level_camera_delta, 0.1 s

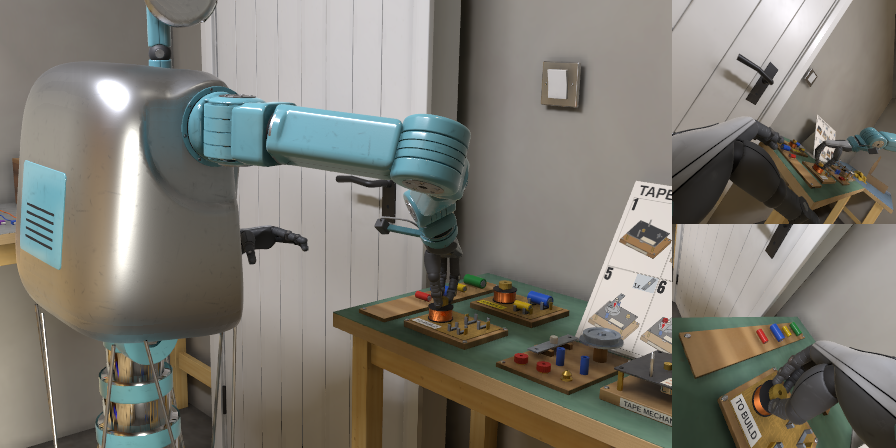R 192 468 1470, 0 100 -1, 48 1 88, 16, tips 13 31 124, 24 61 125, 6 62 125. L -117 441 1692, 50 14 -85, -86 20 -47, 96, tips 15 12 123, 21 -106 124, 4 -106 125. Base. Camera 1342, 0 22 98, 100 0 0

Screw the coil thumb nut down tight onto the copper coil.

R501500501500542499485t504519494i499493498m500493497 L500500500
